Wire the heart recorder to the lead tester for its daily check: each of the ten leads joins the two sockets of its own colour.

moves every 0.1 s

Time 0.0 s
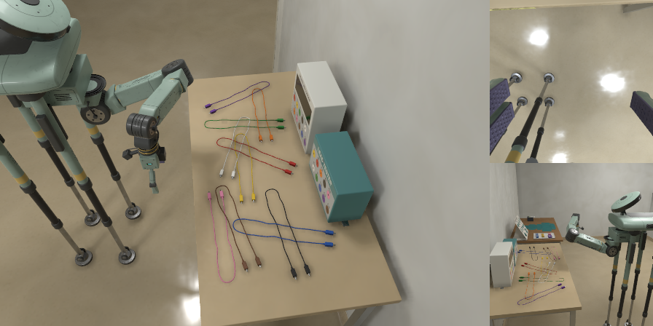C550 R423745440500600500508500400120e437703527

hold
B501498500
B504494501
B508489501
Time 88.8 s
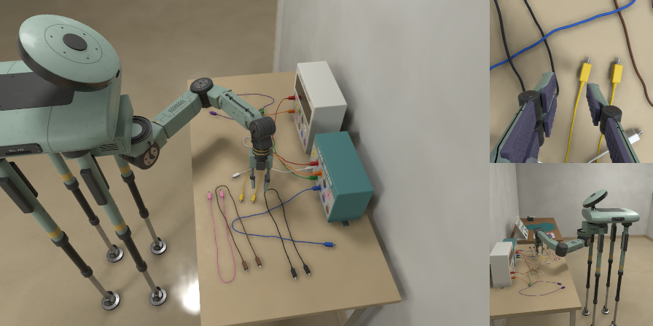C550 R511774452497597476401500513034e458731536

R486513497500522500500
R491510498500513500500
R496506499
hold
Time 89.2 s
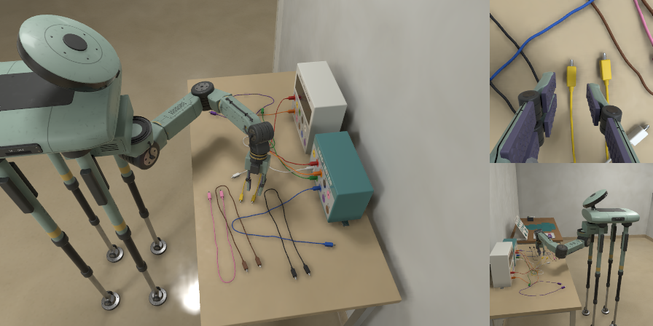C550 R508777451493597477404501530034e458736536

R500501500500500501500
hold
R500502500
R500509500
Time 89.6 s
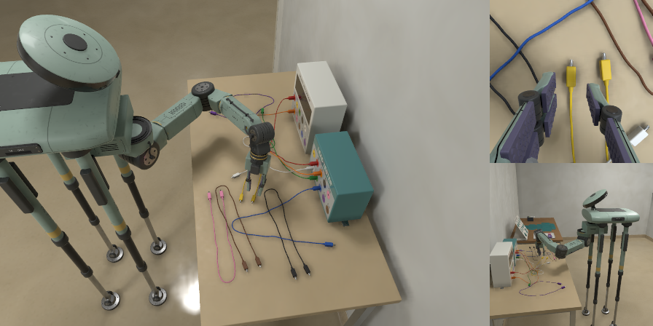C550 R508778451493597477405500530034e459736536

R500518500
R500519500
R501516500e500505502
R500511500
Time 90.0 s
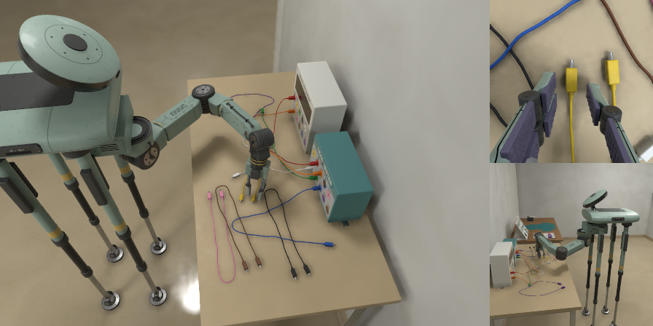C550 R508785451492597477405500530034e458740536

R500507500
R500504500
hold
hold
R500500500500500500466
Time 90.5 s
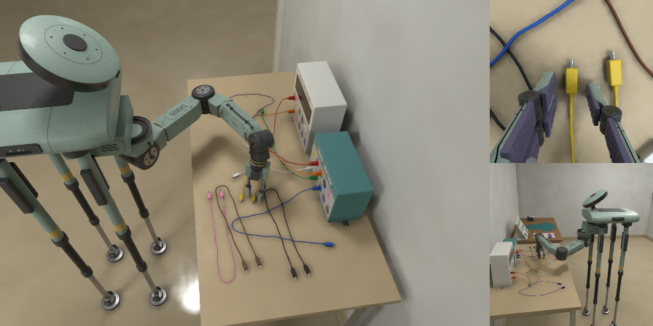C550 R508787451493597477405500530034e458740536

hold
hold
hold
hold
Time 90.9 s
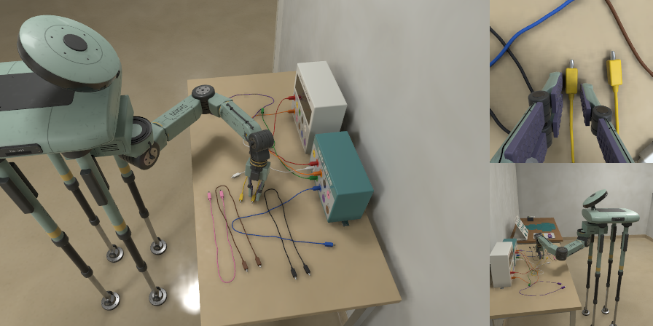C550 R508787451493597477405500530015e458740536

hold
hold
hold
hold
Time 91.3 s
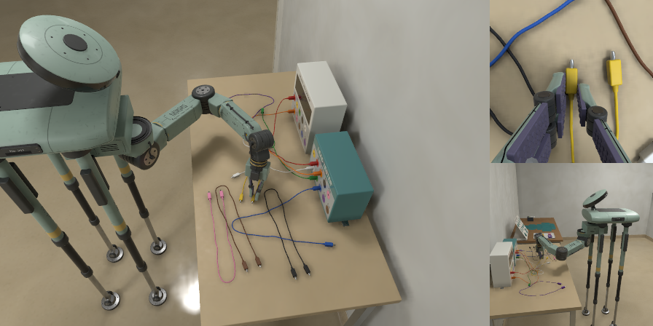C550 R508787451493597477405500530012e458740536

hold
hold
hold
R501492501
R502483502500498500500
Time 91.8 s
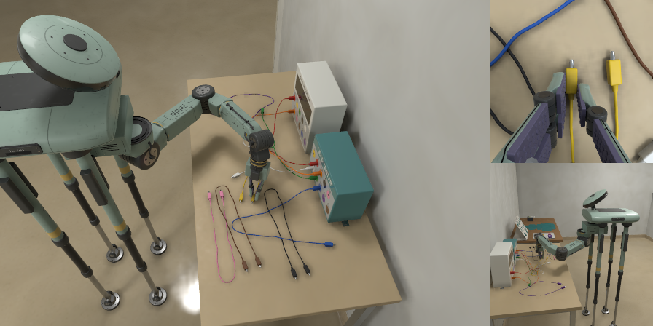C550 R508785451493597477405500530012e458740536

R506474506500490500500
R509468511500480500500e492479505
R513466517500471500500e488474507
R515467520500465500500
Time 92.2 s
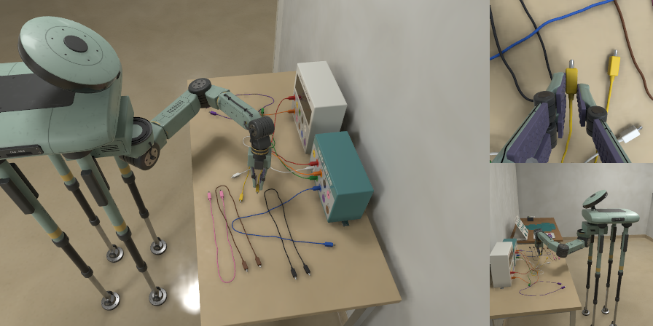C550 R512773456499597476400500503012e455732538

R517471521500463500500
R519476522500461500500e487478505
R520479522500460500500e489474502
R521481522500460500500e491477501
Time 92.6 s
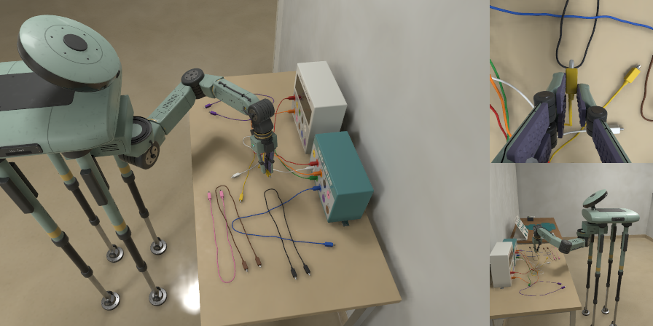C550 R520762465512597479414500449012e450722540

R523484521500462500500e495478498
R525488521500461500500e499479495
R528492521501461500500e503480492
R530495520501462499500e508482489
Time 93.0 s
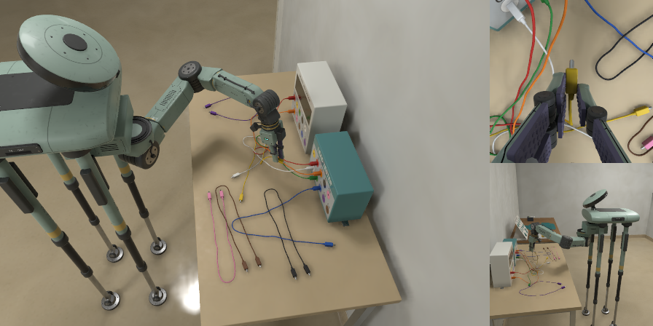C550 R530756474521597489456500410012e450713538

R534500519500464499500e514486486
R537506517500466499500e519491484
R537512513500472500500e522497483
R534514508501480499500
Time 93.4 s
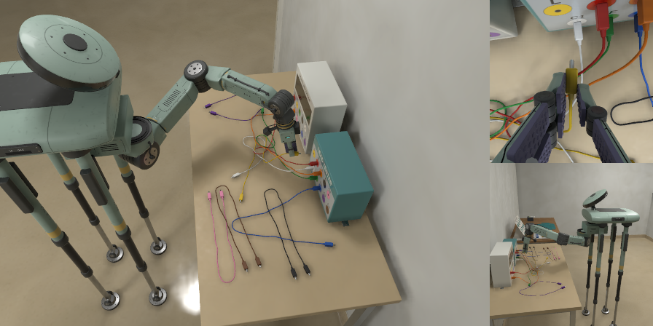C550 R545758481523597500503500400012e457709532

R526512504501488499500
R517509502500494499500
R508504501
hold
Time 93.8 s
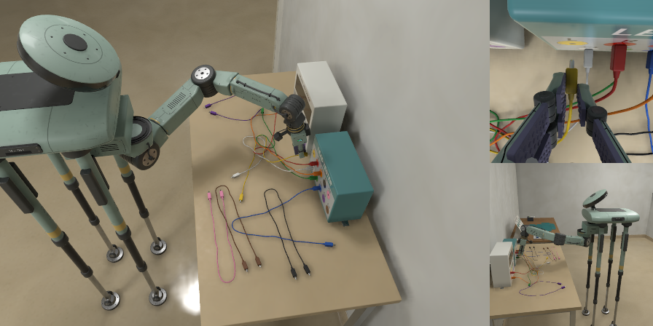C550 R553762483524597504515500401012e462711528

hold
hold
R505501500
R510500501
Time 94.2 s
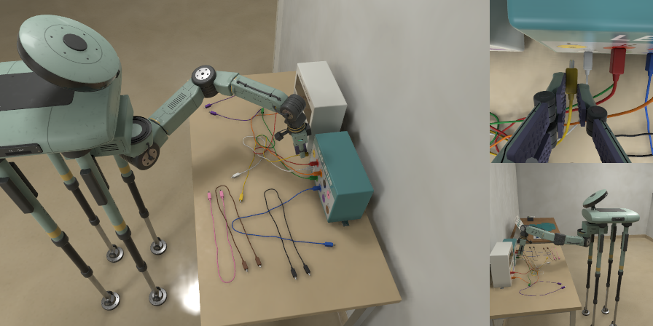C550 R554762483524597503514500401012e463711528

R511500501
R509500501
R508500501
R508500500
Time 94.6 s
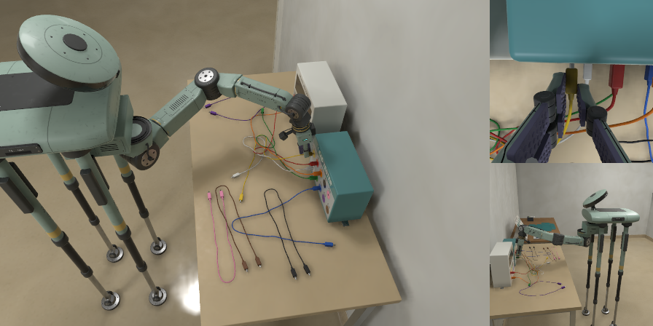C550 R558762483524597503514500401012e465712525

R511500501e506499494
R514500502e507499493
R514501502e505500495
R511501501
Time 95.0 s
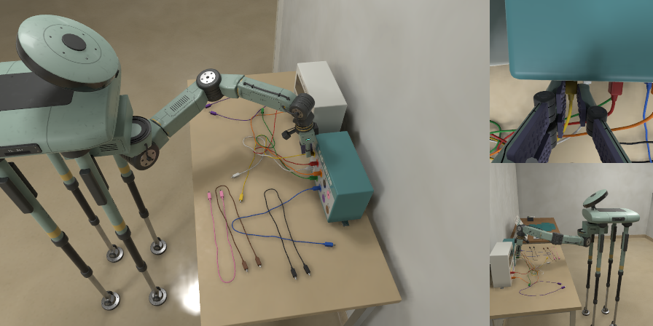C550 R560762483521598503514500401012e468712523

hold
hold
R504501500
R499501500
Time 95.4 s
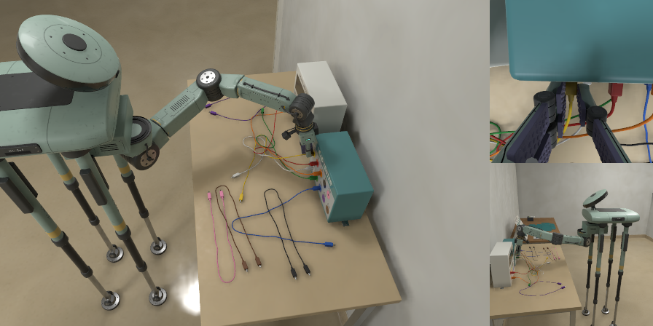C550 R560762483523597504515500401012e467712523

R498500499
R498500499
hold
hold
R500500500500500500500
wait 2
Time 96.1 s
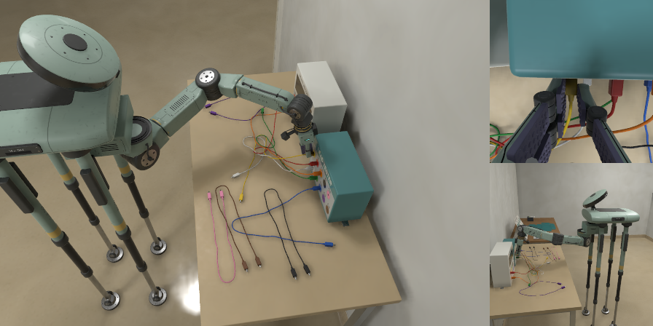C550 R560762483525597504515500401012e466712524

hold
R499500500500500500510
R499500500500500500509
hold
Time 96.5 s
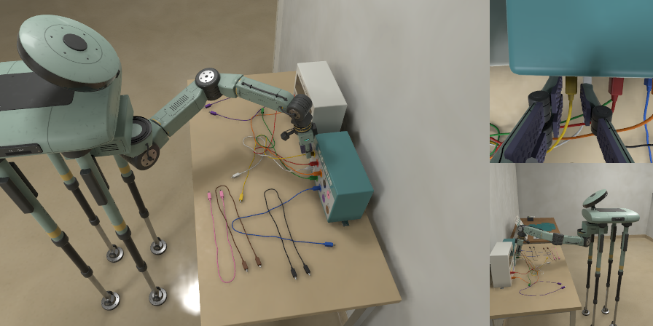C550 R560762483525597504515500401021e466712524

hold
R499497500500500500513
R496491498
R488486493500502501500
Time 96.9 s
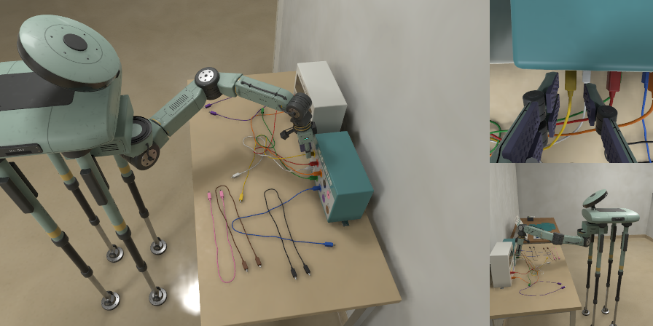C550 R559760483524597504514500401031e466711525

R477487483500506501500
R468491472500510500500e487491508
R463496462500514500500e489493507
R463499456500517500500e494497504
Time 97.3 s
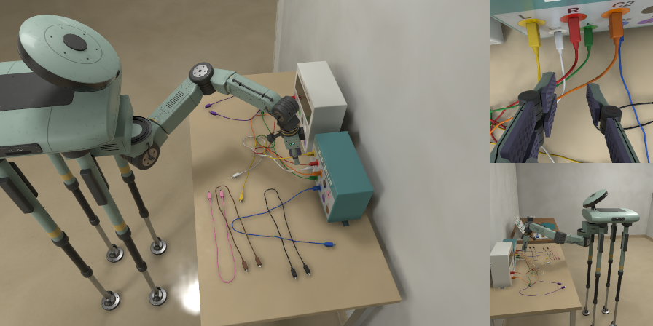C550 R547756472525597501501500400034e461708527

R466502453500519501500
R467505450500520501500e505501496
R470506450499519501500e508501493
R470507448499520501500e512502490
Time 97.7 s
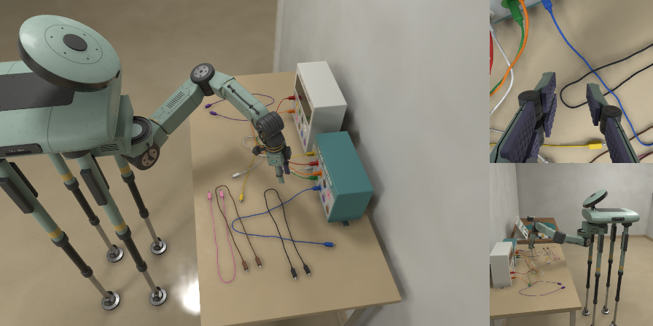C550 R531758449523597493470500405034e463708526

R471508449500520501500e515504488
R471509448500520500500e517505485
R473509450499520500500e518505482
R473509449499521501500e520506479
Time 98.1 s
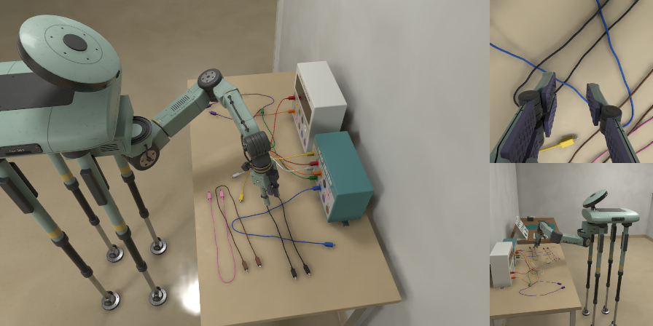C550 R519762427520597487443500418034e470709519

R473511449500521501500e522506475
R474512448500520500500e523507472
R475513448499520500500e523507469
R476513450499520500500e522508467
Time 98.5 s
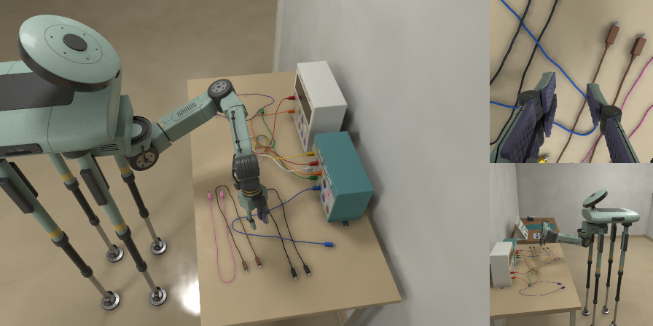C550 R508767406515597481422500438034e479712507

R476515450499521500500e521510464
R476516452500520500500e520511463
R481516460500516501500e516510467
R485514468499513500500
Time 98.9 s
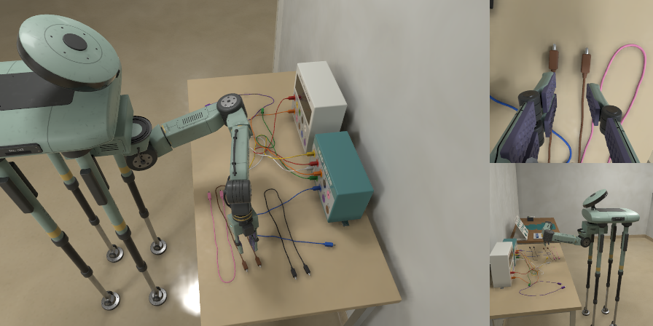C550 R499773388510597479409500459034e487716492

R490513479499508500500
R494510489500504500500
R498505496
R500501499
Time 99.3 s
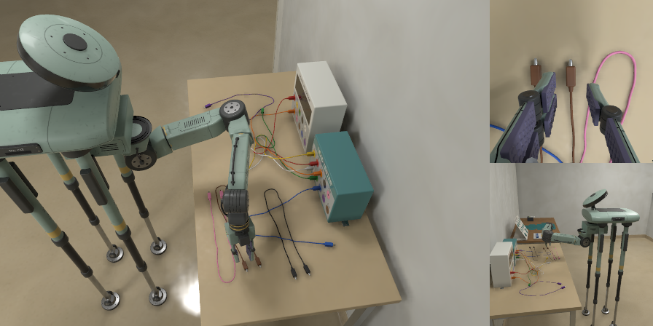C550 R496777382508597478406500467034e490718486

hold
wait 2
R501510501499499500500
R501519501
R501521500
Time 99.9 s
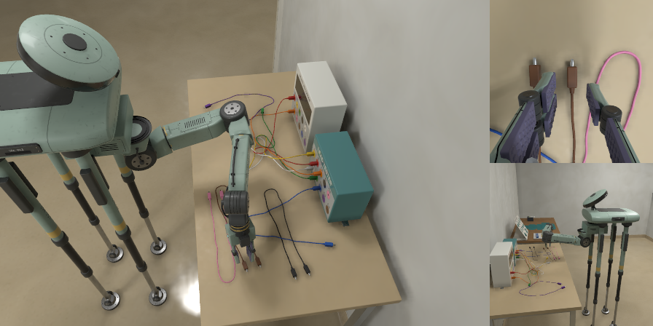C550 R497781383508597477406500466034e490721487

R500516500e501505498
R500511500
R500507500
hold
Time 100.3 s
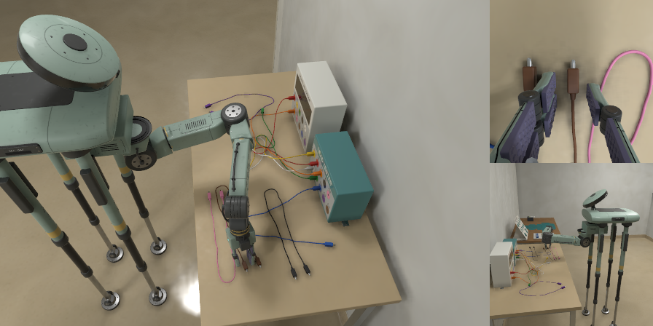C550 R497786383508597477406500466034e490723487

R499501500
hold
hold
R499501500500500500486
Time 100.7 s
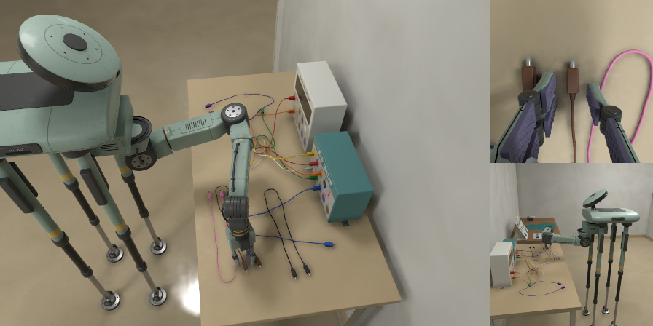C550 R497787383508597477406500466034e490723487

R498501500500500500466
hold
hold
R500500499
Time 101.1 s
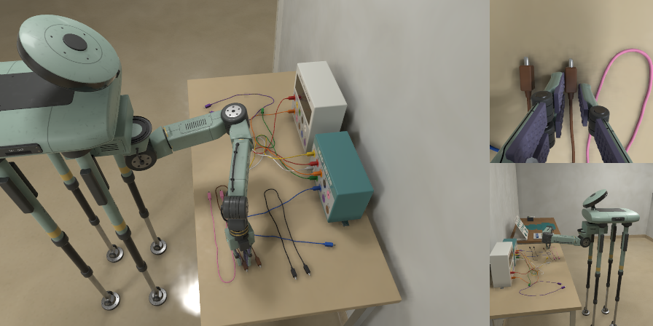C550 R496787383509597477406500466013e490723487

hold
hold
hold
hold
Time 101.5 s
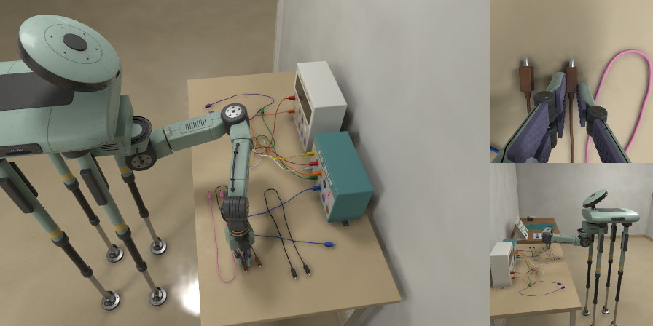C550 R496787382508597477406500466012e490723487

hold
hold
R501492501
R503482504500498500500
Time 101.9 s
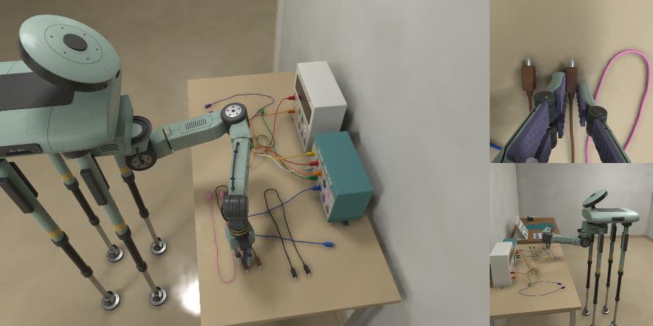C550 R497784383509597477406500465012e490722487

R511475512500491500500
R520474521500483500500e491482515
R529478529500476501500e489482520
R535484533500472500500e489486520
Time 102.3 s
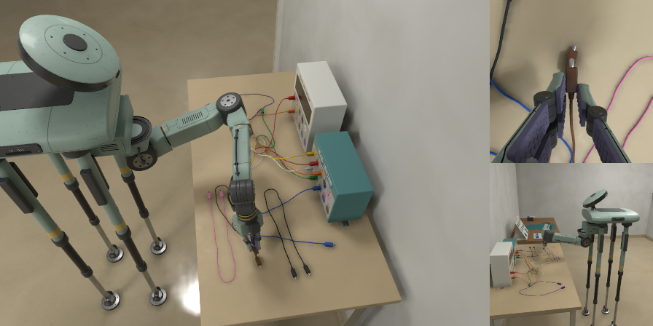C550 R504775390513597479416500446012e487716493

R540489535501469500500e490488518
R541493535501468500500e491489514
R543496535500468500500e492491511
R542499534500470500500e494494508
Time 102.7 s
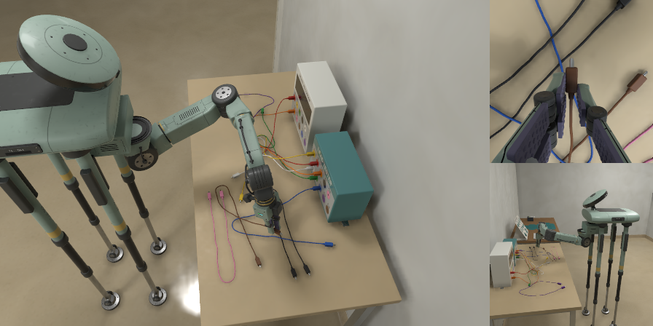C550 R524772407521597488454499411012e483712500

R544501533501471500500e498498503
R546503532501471499500e500499499
R548506529500472499500e503501495
R548508527500475499500e505504492
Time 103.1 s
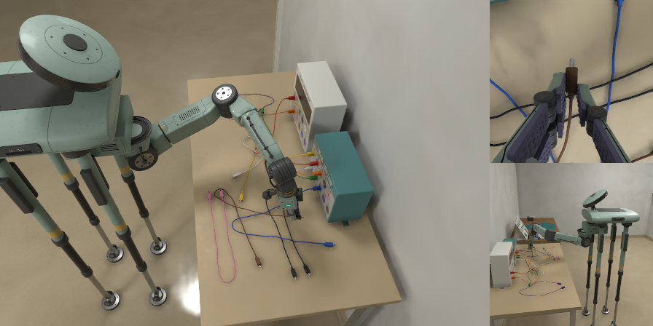C550 R544773420523597498494499400012e483711500

R545509523501479499500e507507489
R538510516501485499500e508509487
R529508509500491499500e507507488
R520505504
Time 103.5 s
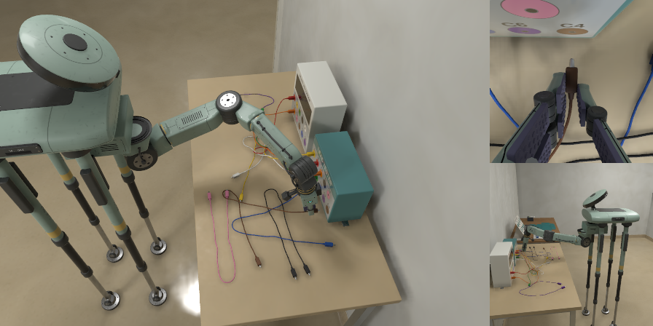C550 R559777427523597503514500401012e486715494

R510502501
hold
hold
hold
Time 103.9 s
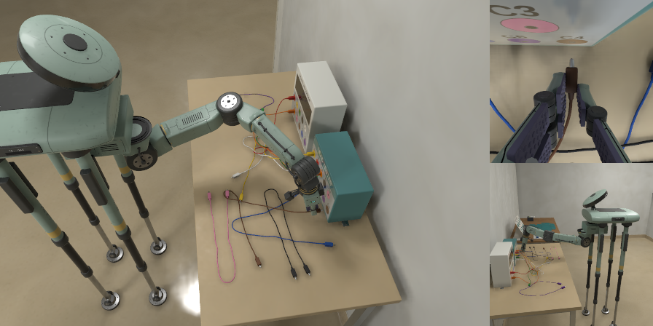C550 R560777427524597503514500401012e487715494

R505500500
R510500501
R511501501
R509500501
